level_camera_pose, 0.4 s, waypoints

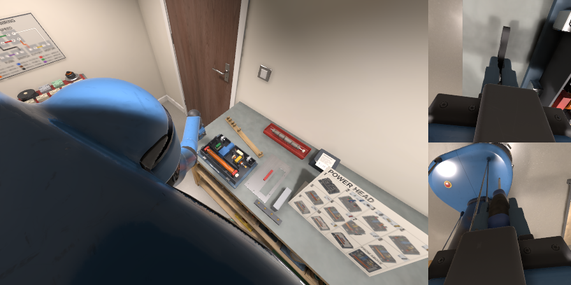R 234 931 -145, 0 100 0, 66 0 -75, 30. L -99 862 630, 7 100 7, 71 0 -70, 8. Base. Head 44 56. Camera 1728, 0 83 56, 100 0 0
R558733214500600500566500425030 L475715408507600507571500430008 B500500500 E500500

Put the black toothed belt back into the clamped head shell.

R558733214500600500566500425000 L475713408507600507570500429000 E499496
